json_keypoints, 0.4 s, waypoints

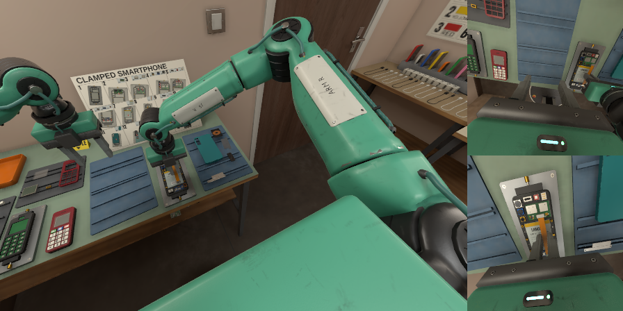R 554 -8 50, 1 -1 -100, -2 -100 1, 10. L 574 170 193, 0 0 -100, 0 -100 0, 58. Base. Camera 126 -33 552, 60 -29 -75, -44 -90 0
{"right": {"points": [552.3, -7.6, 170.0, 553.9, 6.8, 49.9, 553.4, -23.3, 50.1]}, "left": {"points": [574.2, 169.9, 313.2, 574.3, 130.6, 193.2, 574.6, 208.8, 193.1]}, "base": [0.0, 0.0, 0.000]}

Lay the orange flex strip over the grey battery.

{"right": {"points": [547.9, -1.6, 159.8, 549.0, 11.5, 39.7, 548.7, -15.8, 39.8]}, "left": {"points": [573.7, 169.5, 313.0, 574.3, 130.6, 192.9, 574.6, 208.7, 193.0]}, "base": [-0.2, -0.7, 0.000]}
